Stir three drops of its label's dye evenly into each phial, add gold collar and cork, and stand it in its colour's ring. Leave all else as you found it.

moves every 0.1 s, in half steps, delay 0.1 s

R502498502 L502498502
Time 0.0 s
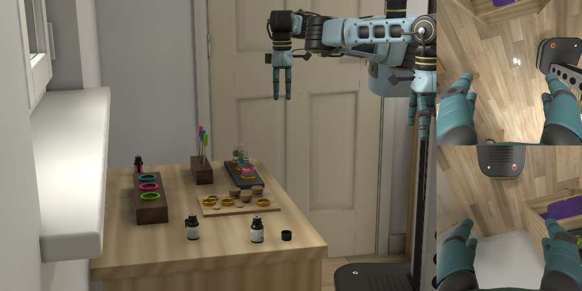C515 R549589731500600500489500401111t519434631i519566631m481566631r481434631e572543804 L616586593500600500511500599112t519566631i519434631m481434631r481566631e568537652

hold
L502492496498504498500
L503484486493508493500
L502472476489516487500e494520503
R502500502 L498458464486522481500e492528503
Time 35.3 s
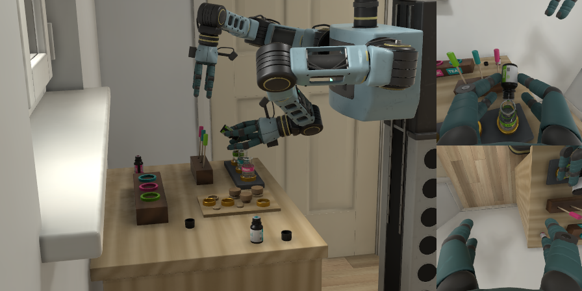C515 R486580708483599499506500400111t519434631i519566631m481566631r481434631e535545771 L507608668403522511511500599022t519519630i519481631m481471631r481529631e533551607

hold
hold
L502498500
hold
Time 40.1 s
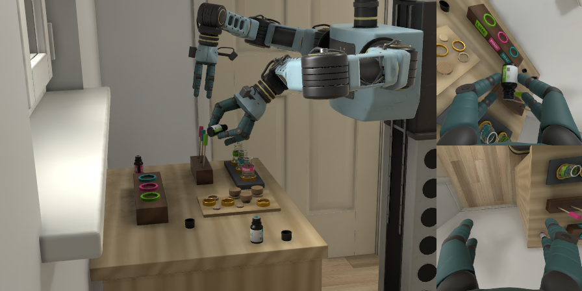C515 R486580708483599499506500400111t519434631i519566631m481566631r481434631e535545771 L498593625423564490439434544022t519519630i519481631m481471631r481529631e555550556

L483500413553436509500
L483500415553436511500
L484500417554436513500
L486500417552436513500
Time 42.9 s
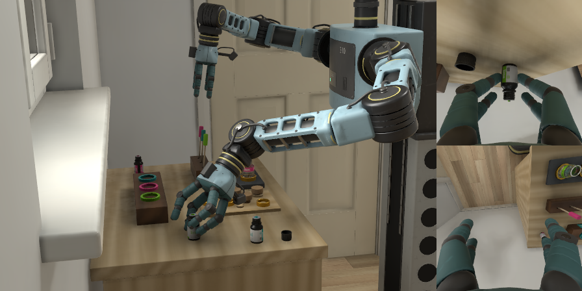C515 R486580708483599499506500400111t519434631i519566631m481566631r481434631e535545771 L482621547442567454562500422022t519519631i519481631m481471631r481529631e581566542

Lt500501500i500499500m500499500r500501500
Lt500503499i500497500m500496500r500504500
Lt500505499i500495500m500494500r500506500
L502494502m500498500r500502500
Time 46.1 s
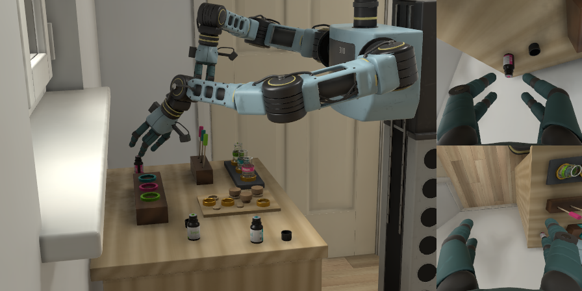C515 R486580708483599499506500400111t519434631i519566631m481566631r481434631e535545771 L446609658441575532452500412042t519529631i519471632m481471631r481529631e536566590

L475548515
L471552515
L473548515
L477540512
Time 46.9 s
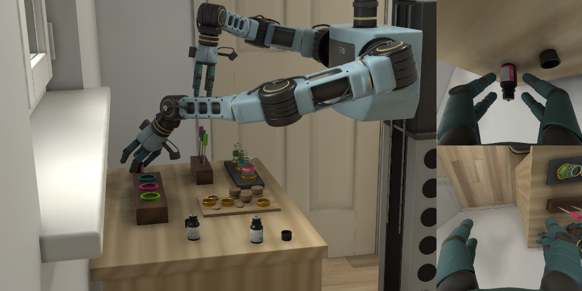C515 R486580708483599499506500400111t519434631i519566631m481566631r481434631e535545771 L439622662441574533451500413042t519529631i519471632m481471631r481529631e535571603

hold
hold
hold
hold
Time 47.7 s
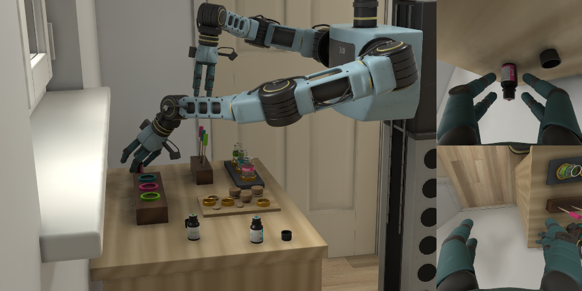C515 R486580708483599499506500400111t519434631i519566631m481566631r481434631e535545771 L439621663441574533451500413042t519529631i519471632m481471631r481529631e535571603

Lt500491500i500508500
Lt500489500i500510500
Lt500491500
hold
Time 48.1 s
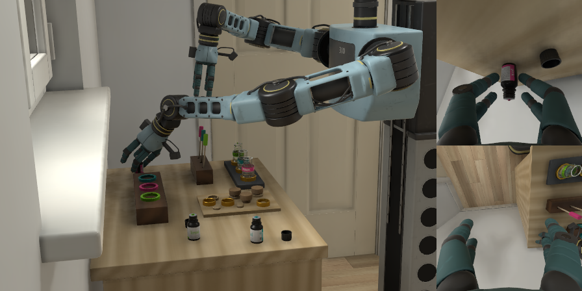C515 R486580708483599499506500400111t519434631i519566631m481566631r481434631e535545771 L439621663441574533451500413027t519520631i519478632m481471631r481529631e535571603

Li500504500
Lt500498500i500506499
Lt500496499i500507497
Lt500495499i500508497
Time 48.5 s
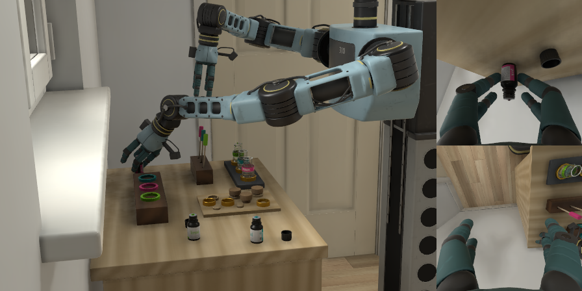C515 R486580708483599499506500400111t519434631i519566631m481566631r481434631e535545771 L439621663441574533451500413023t519519632i519481632m481471631r481529631e535571603

Lt500494498i500509496
Lt500493498i500509496
Lt499493497i500510496
hold
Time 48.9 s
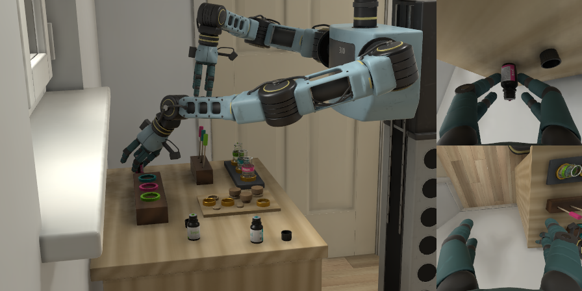C515 R486580708483599499506500400111t519434631i519566631m481566631r481434631e535545771 L439621663441574533451500413022t519519631i519481631m481471631r481529631e535571603

hold
L506474497504496498500
L512450495512492495500e496478476
L533420487527480487500
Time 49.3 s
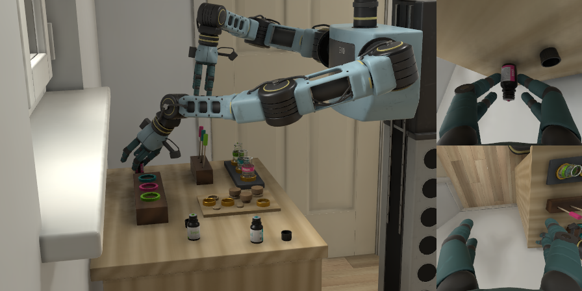C515 R486580708483599499506500400111t519434631i519566631m481566631r481434631e535545771 L439618663442574533453503412022t518518631i519481631m481471631r481529631e535569602

L558402478542472480500
L577394470554462473500
L585396467561458466500
L587406469564456461500
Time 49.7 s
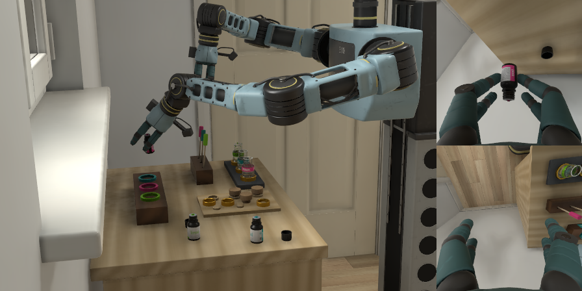C515 R486580708483599499506500400111t519434631i519566631m481566631r481434631e535545771 L448603659443572541470528409022t518518631i519481631m481471631r481529631e537567589

L585416469564456455500
L585430469563458451500e539506426
L587440467561460450500
L591454467559462446500
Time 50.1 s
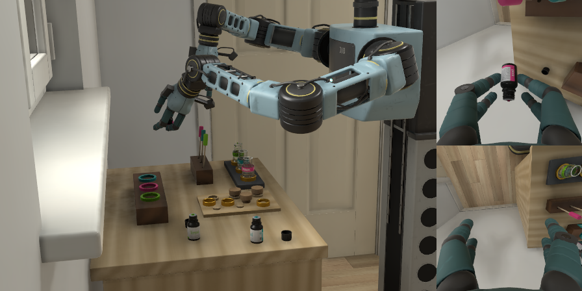C515 R486580708483599499506500400111t519434631i519566631m481566631r481434631e535545771 L463589655449568553505564423022t518518631i519481631m481471631r481529631e543567574

L595466466557462442500
L597478466554464438500
L597488466554464436500
L599498466550466433500
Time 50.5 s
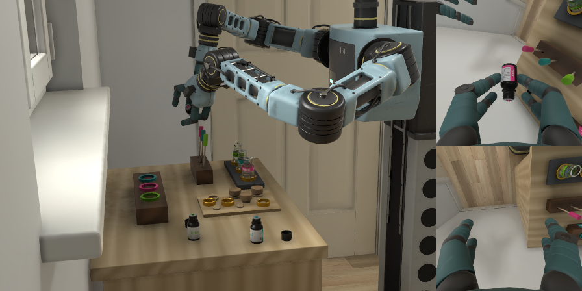C515 R486580708483599499506500400111t519434631i519566631m481566631r481434631e535545771 L481583648459563566548576457022t518518631i519481631m481471631r481529631e555571560

L599506466547468431500
L601516466543468427500e577510446
L601530466541470426500e579502450
L599550466539470424500e584504455
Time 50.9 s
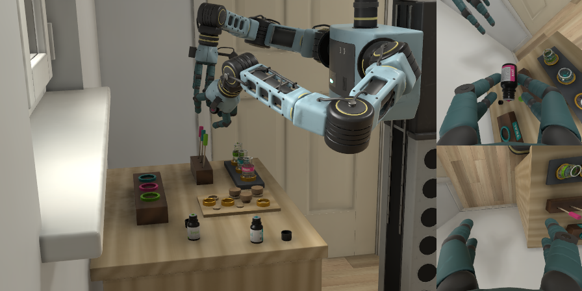C515 R486580708483599499506500400111t519434631i519566631m481566631r481434631e535545771 L496585643468559574578561485022t518518631i519481631m481471631r481529631e564573553

L593568469534472422500e585508461
L582586472531476425500e574512473
L568598477525480431500
L547592485517484446500
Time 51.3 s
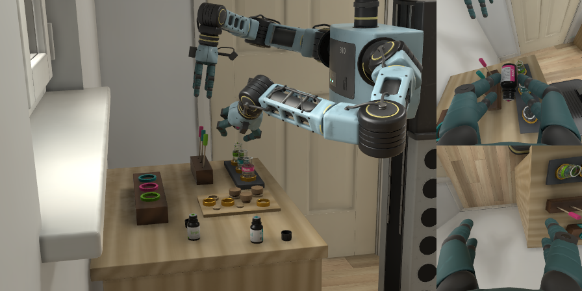C515 R486580708483599499506500400111t519434631i519566631m481566631r481434631e535545771 L511597638481555581597522508022t518518631i519481631m481471631r481529631e579574545

L525572491510490463500
L512544497504494480500
hold
L502506500
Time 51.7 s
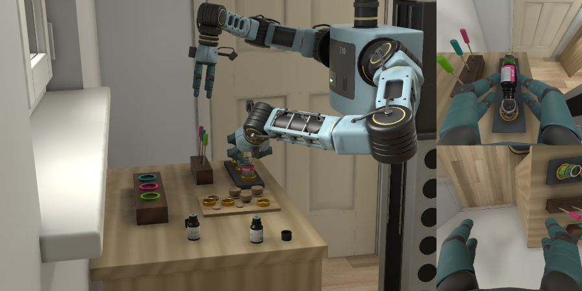C515 R486580708483599499506500400111t519434631i519566631m481566631r481434631e535545771 L515609637487553584599500515022t518518631i519481631m481471631r481529631e584577545

hold
hold
hold
hold
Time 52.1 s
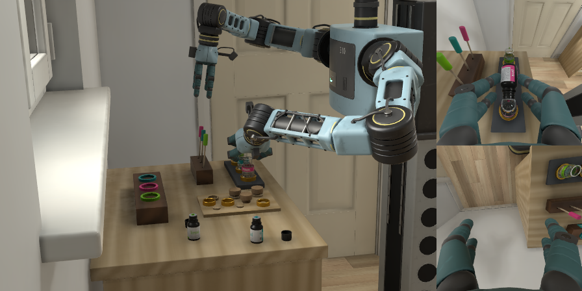C515 R486580708483599499506500400111t519434631i519566631m481566631r481434631e535545771 L515609637487553584599500515022t518518631i519481631m481471631r481529631e584577545

hold
L500498502
hold
hold
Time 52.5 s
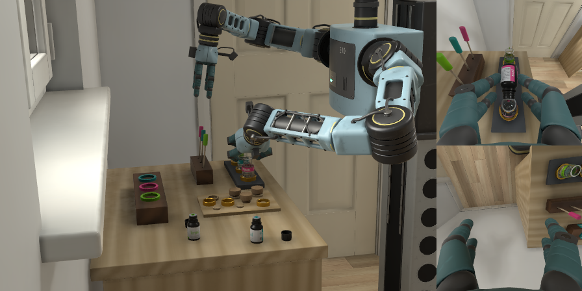C515 R486580708483599499506500400111t519434631i519566631m481566631r481434631e535545771 L515609637487553584599500515022t518518631i519481631m481471631r481529631e584577545

hold
L502500502516500502500
L504500502533500505500
L502502500545500508500
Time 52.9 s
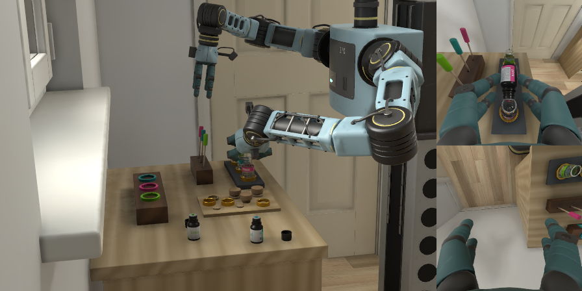C515 R486580708483599499506500400111t519434631i519566631m481566631r481434631e535545771 L515609637487546588599500515022t518518631i519481631m481471631r481529631e585578545

L502502498547500509500
L502502498549500509500
L502500500547500507500
L500500500533498505500
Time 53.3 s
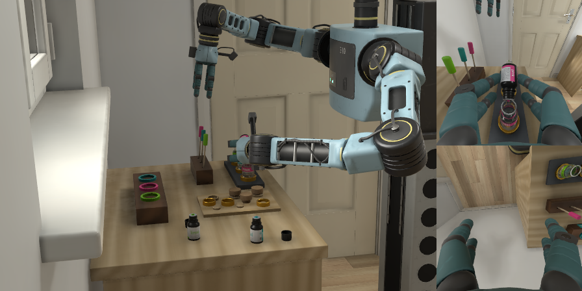C515 R486580708483599499506500400111t519434631i519566631m481566631r481434631e535545771 L515609637486523596599500514022t518518631i519481631m481471631r481529631e589584547

hold
hold
hold
hold
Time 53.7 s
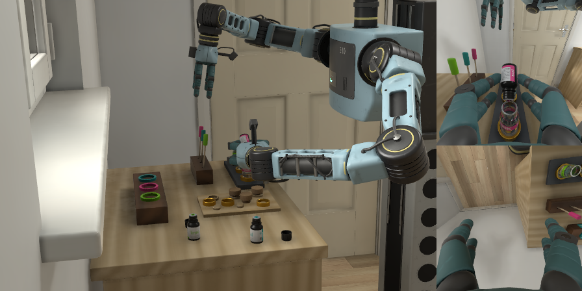C515 R486580708483599499506500400111t519434631i519566631m481566631r481434631e535545771 L515608637485512598599500515022t518518631i519481631m481471631r481529631e591589549

hold
hold
hold
hold
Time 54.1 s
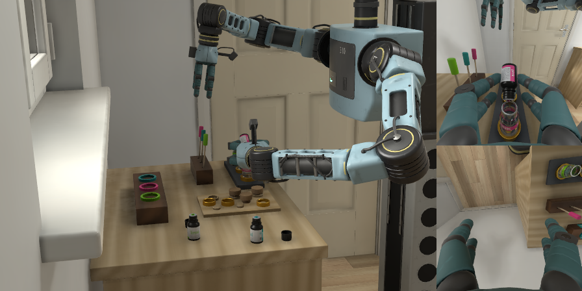C515 R486580708483599499506500400111t519434631i519566631m481566631r481434631e535545771 L515608637485512598599500515022t518518631i519481631m481471631r481529631e591589549

hold
hold
hold
hold
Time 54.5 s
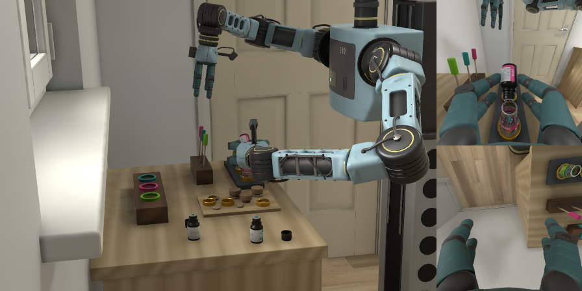C515 R486580708483599499506500400111t519434631i519566631m481566631r481434631e535545771 L515608637485512598599500515022t518518631i519481631m481471631r481529631e591588549

hold
hold
hold
hold
